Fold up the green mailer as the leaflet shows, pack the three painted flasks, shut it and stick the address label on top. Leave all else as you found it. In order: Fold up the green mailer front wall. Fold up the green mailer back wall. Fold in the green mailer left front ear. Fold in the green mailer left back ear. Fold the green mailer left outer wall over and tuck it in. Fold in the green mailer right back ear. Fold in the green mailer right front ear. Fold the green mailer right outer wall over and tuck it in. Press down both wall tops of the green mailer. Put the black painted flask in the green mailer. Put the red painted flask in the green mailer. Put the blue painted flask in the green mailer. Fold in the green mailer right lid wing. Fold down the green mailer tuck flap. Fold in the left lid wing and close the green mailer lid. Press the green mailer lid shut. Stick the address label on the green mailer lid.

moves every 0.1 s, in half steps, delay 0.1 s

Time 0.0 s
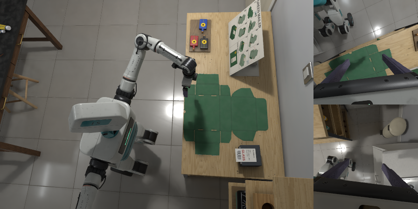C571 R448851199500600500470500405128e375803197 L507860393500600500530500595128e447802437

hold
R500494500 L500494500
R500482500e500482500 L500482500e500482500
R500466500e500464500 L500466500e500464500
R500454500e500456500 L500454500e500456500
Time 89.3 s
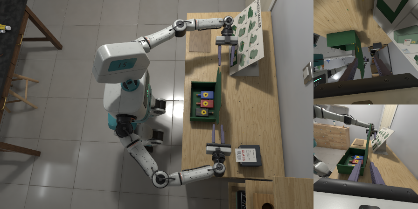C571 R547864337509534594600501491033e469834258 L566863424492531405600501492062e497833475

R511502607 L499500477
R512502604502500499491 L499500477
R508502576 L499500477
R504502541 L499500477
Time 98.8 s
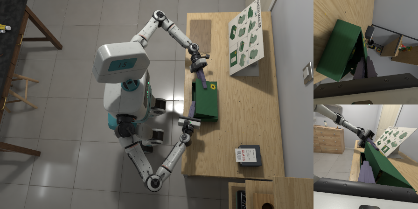C571 R515880373522528593597500477000e455846252 L532875393521516404548413496009e462845506

R500506494500496500500 L489516499496504480500
R498504494 L489520499496504477500
R495500497499500498500 L489522499498504480500
R496496498 L490518501500504484500
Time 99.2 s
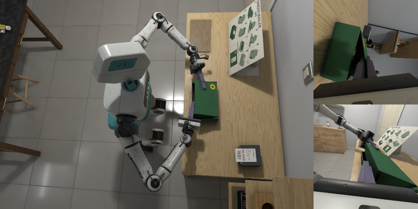C571 R513882373519529594598500480000e454846252 L530877392523511403535406498009e460849505

R496494498 L492516499501504489500
L492512499502504493500
R502490496
R492462494
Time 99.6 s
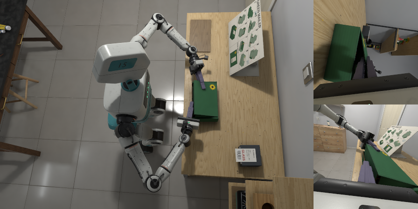C571 R511881373519530594598500480000e454846251 L530878393523510403531405498009e460850505

R488432489
R514434477497502500500 L496504501500502497500
R550456466496500501500 L501502502
R579480463493500501500
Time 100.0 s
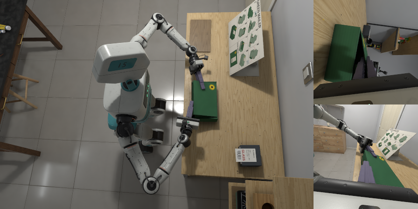C571 R515869368520531593598499479000e453838249 L530879393523511403530405496009e459850505

R584502466491500502500
R583514470490500504500
R574520472489500502500
R548530479
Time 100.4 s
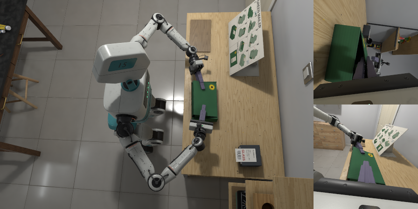C571 R531870362518538591598500480000e460837253 L529879392522511403530405496009e460850505

R519540489497502500500
R502534496497502500500
R497520497
R496510498
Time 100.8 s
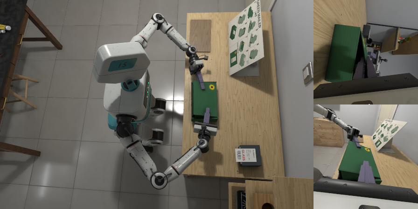C571 R535877360519540590598499480000e463840255 L529879392522511403530405496009e460850505

hold
hold
L501498502498500501510
L500498503498500501508
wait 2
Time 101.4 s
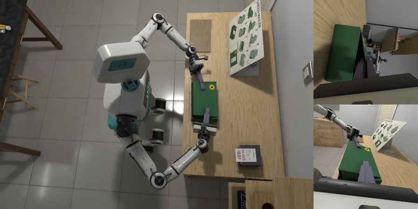C571 R535877360519540590598499479000e463840255 L529879392522511403530405496009e460850505

L501500504
L502500511
L502500533
L502500557
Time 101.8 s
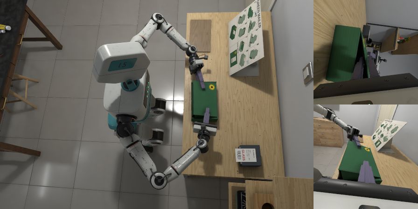C571 R535877360519540590598499479000e463840255 L529879395522510403530405497017e458849506

L505500573
L506498577
L506500583
L506498585
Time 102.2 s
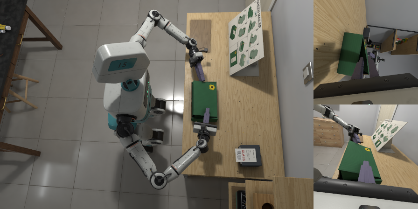C571 R535877360519540590598499479000e463840255 L530879409523510403530405497017e454845509

R494514500 L505486578
R492522499 L504474565
R490526498 L503480537
R490528498
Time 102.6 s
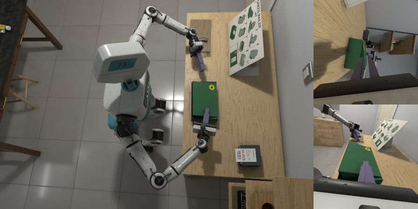C571 R534880360519540590598499479000e462841255 L531875427523510403530405497017e449839512

R492528499 L500500500
R494524500
R497518500
R499520498
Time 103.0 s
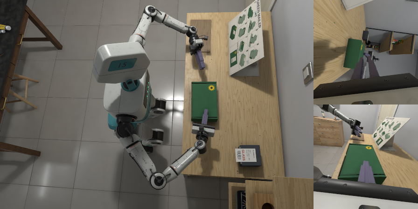C571 R533883360519540590598499479000e461843255 L531875428522510403530405497017e449839512

R499522498
L502502499
hold
hold
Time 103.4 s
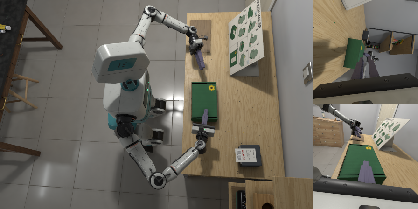C571 R533883360520538590598499479000e461843255 L531875428522510403530405497017e449839512

hold
hold
hold
L504502499
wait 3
R502482490489498488500
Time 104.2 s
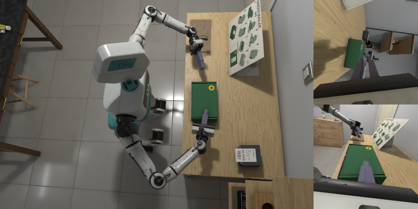C571 R533883360520538590598499479000e461843255 L531875427522510403530405497017e449840512

R505450482482494473510
R514450474476490452508
R517482461470486436510
R520498456465484430500 L500500500
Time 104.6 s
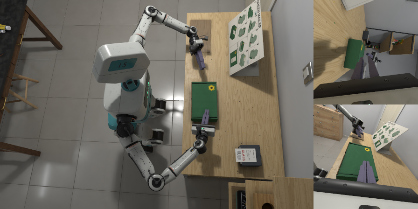C571 R535876355526545586594469487010e457837251 L531875427522510403530405497017e449840512

R520500456461482431504
R520500456458482433500
R519500454457482436511
R519500454456480438500e479482489
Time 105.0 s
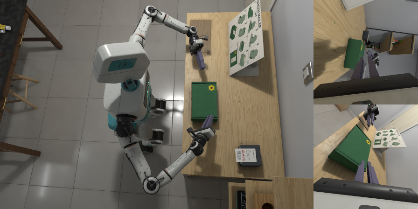C571 R539876345541551576565426515017e452835248 L531875427522510403530405497017e449840512

R520500453453478440504
R519500454448478444500
R519500454445478447503
R519500454445478447500
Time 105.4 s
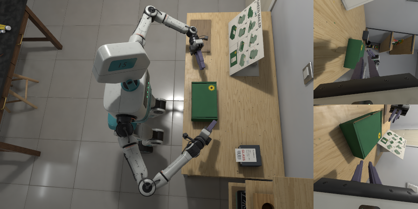C571 R543876337552555565528417548021e449832246 L531875427522510403530405497017e449840512

R517500453444476448504
R519498452441476454500
R520498453438476456504
R517498453436476460500
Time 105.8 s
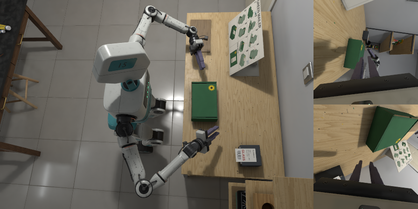C571 R547876326564557551486443581028e446830245 L531875427522510403530405497017e449840512

R517498453434476462504
R517498453434474464500
R517498453433474466504e496490498
R517498453431476470500e499486498
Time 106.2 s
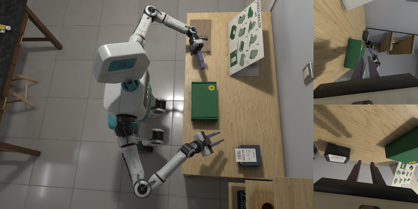C571 R552875314574558534457503590040e444828244 L531875427522510403530405497017e449840512

R516496451428476475503
R516498451428476478500
R517498453426478480504
R517496453426478482500
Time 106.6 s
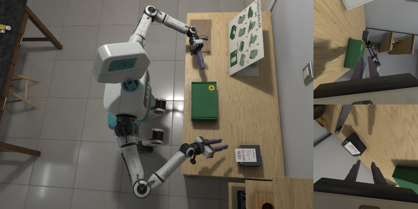C571 R555874305580556519448551568043e444827244 L531875427522510403530405497017e449840512

R516496454424478487504
R514496453424478489500
R514496456430482493500e510490502
R508498472456490496500e511490504
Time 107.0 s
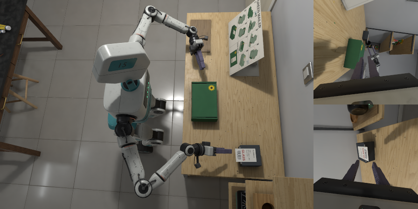C571 R559874295585552502448584518051e446827245 L531875427522510403530405497017e449840512

R502498490
R500500500497500500500
R500500500500500500500
hold
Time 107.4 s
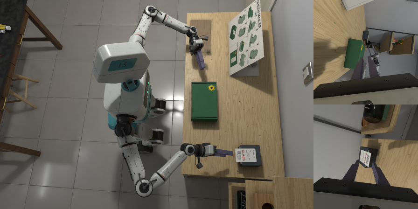C571 R560873291587550495450587498051e447825245 L531875427522510403530405497017e449840512

hold
R523514499 L504500475500500527496
R548528498 L510498448501498555493
R558534497 L514498437503496567500
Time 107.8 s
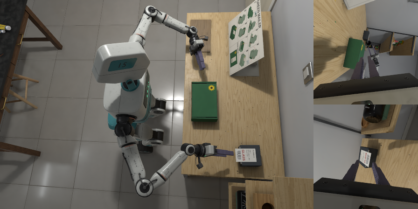C571 R564875291587550496450587499051e451826247 L532875424521513403543410497017e452841511

R553532496 L514498440504494568491
R538522498 L512498441504492568500e541494486
R524514497500500500460 L512498441506490567500
R513506499500500500460 L512498441506488564500
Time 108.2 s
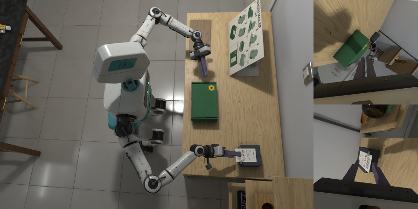C571 R573881291586550496450587499051e457828250 L535875412516523404578438498007e458841508

R504502499500500500460 L510498441507486566493
L511498443507484566500
R500500500500500500460 L511498445506484561500
R500502500500500500474 L508498467505488539500
